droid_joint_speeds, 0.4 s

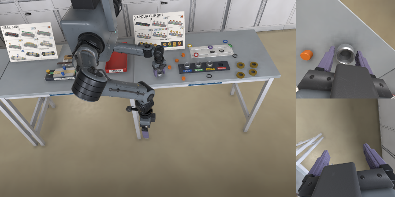R joints -40 122 7 130 -47 -3 142, 322 -382 234, 0 0 -100, 0 -100 0, 94. L joints -20 0 -2 111 -1 -91 -51, 313 235 31, -1 0 -100, -81 -59 1, 59. Torso joints 605. Base. Camera 485 -1020 1265, -14 62 -77, 99 14 -6

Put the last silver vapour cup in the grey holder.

[0.00, 0.00, 0.00, 0.00, 0.00, 0.00, 0.00, 0.00, 0.00, 0.00, 0.00, 0.00, 0.00, 0.00, 0.00, 0.56, 0.000, 0.000, 0.000, 0.000]
